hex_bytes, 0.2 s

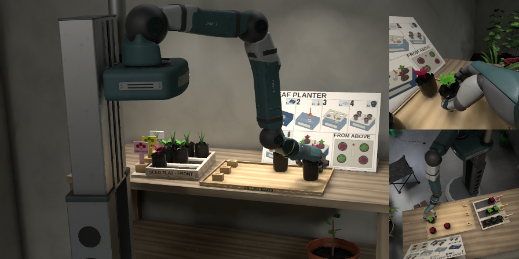R 376 567 1872, 18 68 71, 97 0 -25, 51, tips 15 13 124, 21 79 125, 4 80 125. Base. Camera 634, -1 22 97, 100 4 0

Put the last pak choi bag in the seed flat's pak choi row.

7F08058208008008007F68017CE8008007DD8008007DC800800800800
